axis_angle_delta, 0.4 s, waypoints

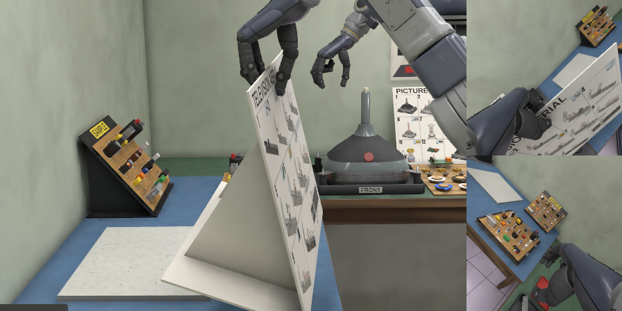R 405 -618 281, 0 0 -100, 89 46 0, 47, tips 15 15 124, 24 78 126, 6 77 125, -10 40 66, -21 39 59. L 330 388 402, -7 -8 -99, -100 3 7, 0, tips 16 -39 124, 21 -52 125, 5 -50 124, -12 -48 121, -28 -50 109. Base. Camera 91 1351 531, 29 -93 -22, -96 -29 -3

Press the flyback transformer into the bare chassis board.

right position: 0.0 0.0 0.0; gripper: 4.8; thumb: 0.0 0.0 0.0; middle: 0.0 0.0 0.0; ring: 0.0 0.0 -0.1; little: 0.0 0.0 0.0
left position: 3.4 -15.0 -1.1; rotation: -0.04 0.71 -0.70 5.2; thumb: 0.4 -3.3 -1.8; index: -0.3 2.3 -1.3; middle: 0.0 0.9 -0.6; ring: 0.0 0.3 -0.1; little: 0.0 0.0 0.0
base: 0.0 0.0 0.0
